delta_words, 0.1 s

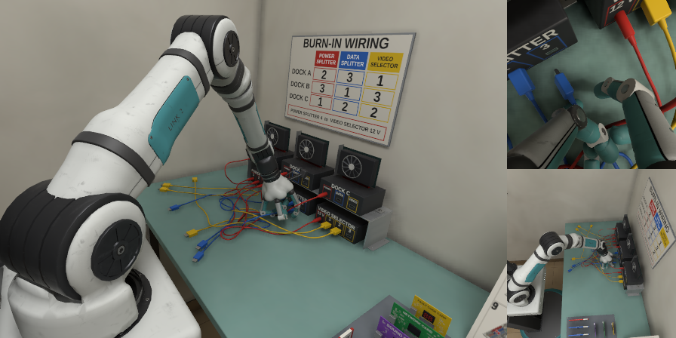R 142 485 848, 43 90 7, -65 36 -67, 39, tips 0 28 99, 17 -5 147, 16 22 108, -16 22 108, -18 -6 147. Base. Camera 1305, 2 36 93, 100 -6 0

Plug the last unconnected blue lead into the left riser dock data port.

R left 2 down 4 away 3 close 1t500500500i500500500m500500500r500500500l500500500 B500500500
